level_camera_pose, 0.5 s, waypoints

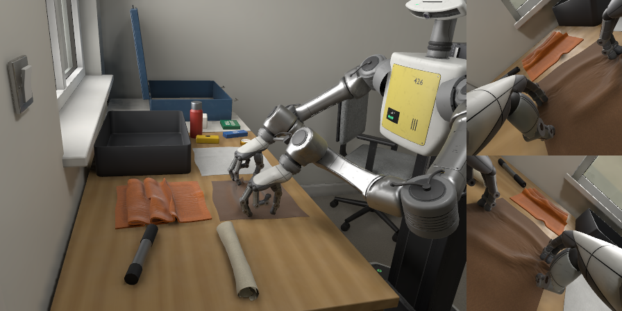R 72 536 1162, 0 100 0, -97 0 -26, 33, tips 16 31 132, 25 80 135, 7 80 134, -11 43 68. L 106 535 960, 0 100 0, 99 0 17, 53, tips 13 -18 134, 26 -87 135, 7 -86 135, -11 -43 71. Base. Camera 551, 2 36 93, 100 -5 0
R518634541500600500403500474033t500500500i500500500m500500500r500500500 L527634490500600500599500517053t500500500i500500500m500500500r500500500 B500500500

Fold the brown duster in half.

R518635541502600500403502474054t497485502i501509501m500506502r500500503 L527635490501600500599499517051t500501500i500502500m500502500
